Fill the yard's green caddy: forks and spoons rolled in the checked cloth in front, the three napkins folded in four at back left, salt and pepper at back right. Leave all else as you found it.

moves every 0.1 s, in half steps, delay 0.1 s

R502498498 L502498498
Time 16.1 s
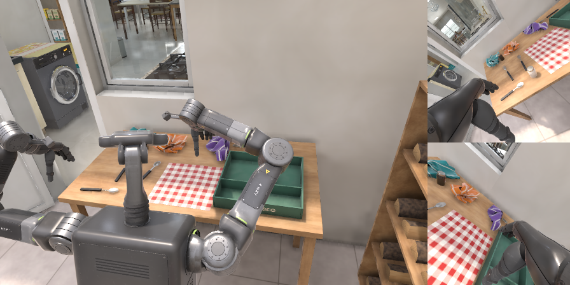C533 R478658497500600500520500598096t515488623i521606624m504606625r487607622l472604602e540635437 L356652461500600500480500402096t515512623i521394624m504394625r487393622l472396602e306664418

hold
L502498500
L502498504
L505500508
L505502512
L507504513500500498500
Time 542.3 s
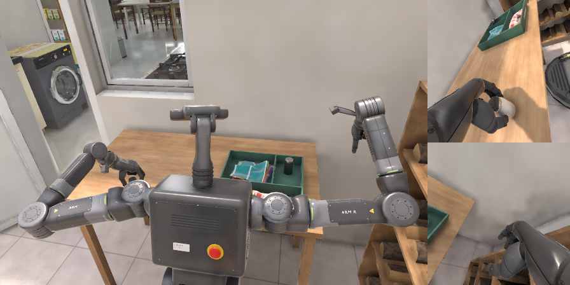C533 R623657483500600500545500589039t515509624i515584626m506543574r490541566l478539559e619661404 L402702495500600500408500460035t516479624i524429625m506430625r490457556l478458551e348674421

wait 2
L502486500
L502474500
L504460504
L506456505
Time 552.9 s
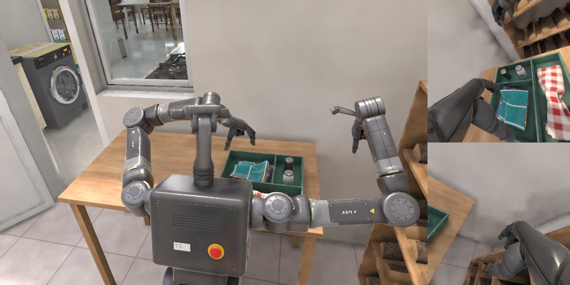C533 R623657483500600500545500589039t515509624i515584626m506543574r490541566l478539559e619661404 L513664504500600500405500469096t515510624i524396625m507396625r490460566l479461560e414637508

L417488519500504500500
L419490517500504500500
L423490517500504502500
L427492516500504502500
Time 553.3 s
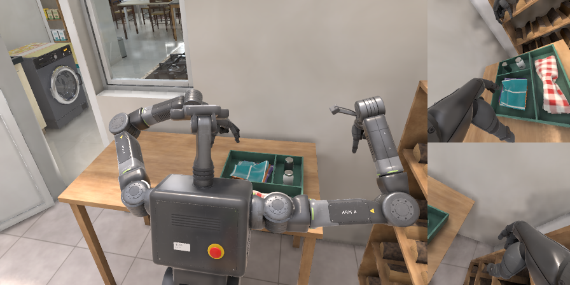C533 R623657483500600500545500589039t515509624i515584626m506543574r490541566l478539559e619661404 L497662508500600500404500471096t515510624i524396625m507396625r490460566l479461560e400641506

L431492516e446512480
L435494514500504500500
L437494511
L441496511
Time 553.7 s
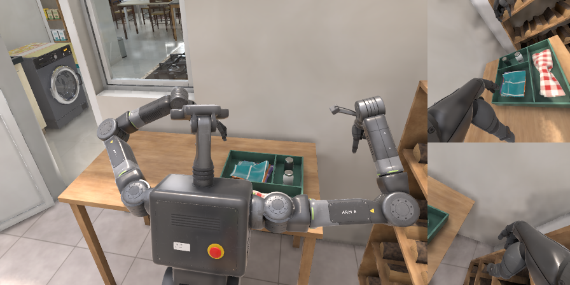C533 R623657483500600500545500589039t515509624i515584626m506543574r490541566l478539559e619661404 L485661511500600500404500474096t515510624i524396625m507396625r490460566l479461560e389644502

L445496513498502500500
L449496512
L451496510500504500500
L454496508
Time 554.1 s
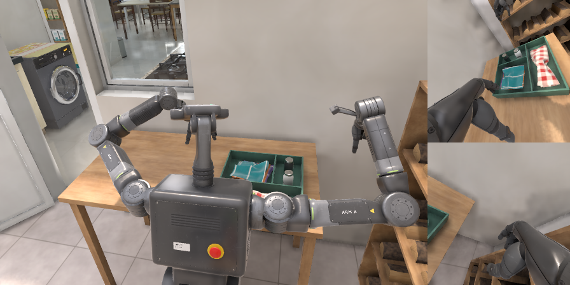C533 R623657483500600500545500589039t515509624i515584626m506543574r490541566l478539559e619661404 L475661513500600500403500475096t515510624i524396625m507396625r490460566l479461560e382648499

L458496508
L464496507
L470496507
L476498504500502500500e487500489
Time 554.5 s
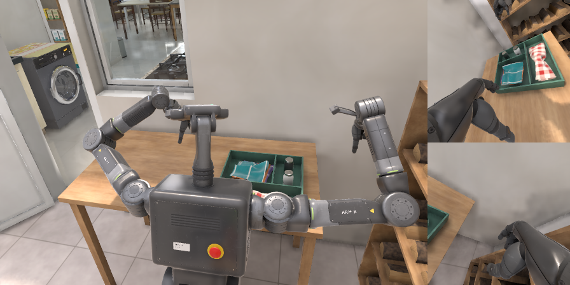C533 R623657483500600500545500589039t515509624i515584626m506543574r490541566l478539559e619661404 L468660515500600500403500476096t515510624i524396625m507396625r490460566l479461560e378650496

hold
hold
hold
hold
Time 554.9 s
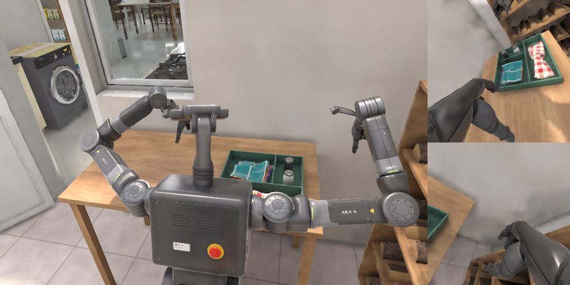C533 R623657483500600500545500589039t515509624i515584626m506543574r490541566l478539559e619661404 L467661515500600500403500477096t515510624i524396625m507396625r490460566l479461560e377650495

hold
hold
hold
hold
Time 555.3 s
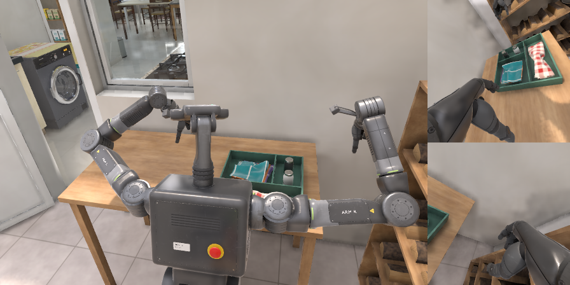C533 R623657483500600500545500589039t515509624i515584626m506543574r490541566l478539559e619661404 L467661515500600500403500477096t515510624i524396625m507396625r490460566l479461560e377650495

hold
hold
hold
hold
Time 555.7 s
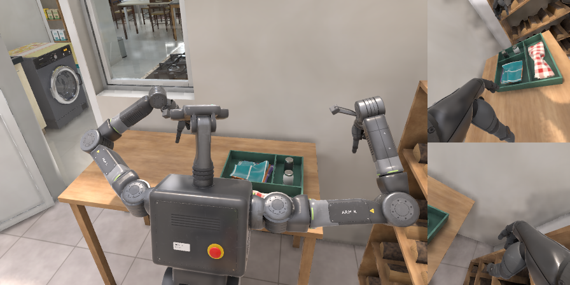C533 R623657483500600500545500589039t515509624i515584626m506543574r490541566l478539559e619661404 L467661515500600500403500477096t515510624i524396625m507396625r490460566l479461560e377650495

done
